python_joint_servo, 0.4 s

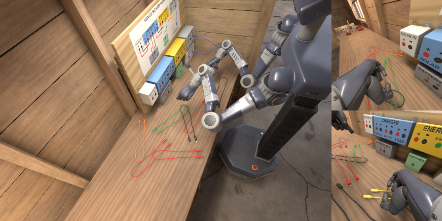R joints -44 34 74 102 14 -105 -35, 459 -122 92, -17 46 -87, 94 35 0, 10, tips 17 29 106, 17 65 108, 7 44 74, -10 40 66, -21 40 59. L joints 35 67 -79 100 23 -109 129, 555 200 180, 42 -12 -90, -29 -96 0, 11, tips 17 -29 106, 18 -66 108, 6 -44 74, -10 -40 66, -21 -39 60. Torso joints 634. Base. Camera 201 833 1047, 37 -46 -81, -88 -44 -16
right.servo_j([-0.769, 0.589, 1.290, 1.788, 0.238, -1.839, -0.603])
right.gripper.move(0.010)
right.move_thumb(0.017, 0.029, 0.106)
right.move_index(0.017, 0.065, 0.108)
right.move_middle(0.007, 0.044, 0.074)
right.move_ring(-0.010, 0.040, 0.066)
right.move_little(-0.021, 0.040, 0.059)
left.servo_j([0.605, 1.166, -1.386, 1.749, 0.393, -1.910, 2.248])
left.gripper.move(0.011)
left.move_thumb(0.017, -0.029, 0.106)
left.move_index(0.018, -0.066, 0.108)
left.move_middle(0.006, -0.044, 0.074)
left.move_ring(-0.010, -0.040, 0.066)
left.move_little(-0.021, -0.039, 0.060)
torso.move(0.634)
base.move(0.000, 0.000, 0.000)

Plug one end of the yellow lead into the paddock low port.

right.servo_j([-0.809, 0.520, 1.285, 1.641, 0.328, -1.792, -0.720])
right.gripper.move(0.011)
right.move_index(0.017, 0.065, 0.107)
right.move_ring(-0.010, 0.040, 0.065)
left.move_ring(-0.010, -0.040, 0.065)
